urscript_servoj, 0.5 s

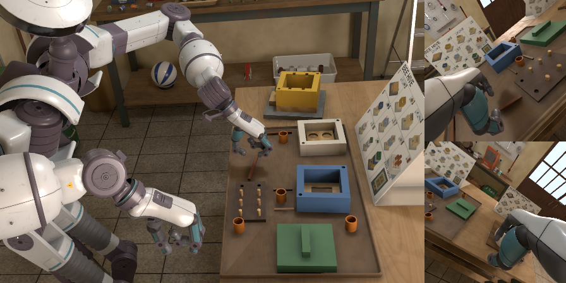R joints 88 122 -63 141 81 -54 37, 396 -499 280, -1 0 -100, 99 -13 -1, 21, tips 21 29 153, 23 86 155, 9 55 93. L joints 101 53 -100 128 38 -62 71, 599 97 55, 0 -1 -100, -94 33 -1, 21, tips 24 -30 133, 25 -88 135, 9 -55 93. Torso joints 487. Base. Camera 516 -1236 1054, -3 82 -57, 99 -4 -10
servoj([1.5387, 2.1244, -1.0978, 2.4659, 1.4178, -0.9360, 0.6481]) # right
rq_move(210) # right
set_thumb([0.021, 0.029, 0.153]) # right
set_index([0.023, 0.086, 0.155]) # right
set_middle([0.009, 0.055, 0.093]) # right
servoj([1.7694, 0.9215, -1.7525, 2.2337, 0.6556, -1.0849, 1.2312]) # left
rq_move(209) # left
set_thumb([0.024, -0.030, 0.133]) # left
set_index([0.025, -0.088, 0.135]) # left
set_middle([0.009, -0.055, 0.093]) # left
set_torso([0.487])
set_base([0.000, 0.000, 0.0000])

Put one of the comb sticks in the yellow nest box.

servoj([1.5391, 2.1248, -1.0996, 2.4649, 1.4188, -0.9336, 0.6467]) # right
rq_move(211) # right
servoj([1.7658, 0.9022, -1.7459, 2.2259, 0.6526, -1.1118, 1.2556]) # left
rq_move(222) # left
set_thumb([0.025, -0.032, 0.132]) # left
set_index([0.026, -0.078, 0.134]) # left
set_middle([0.009, -0.055, 0.091]) # left
set_base([0.000, 0.000, 0.0001])
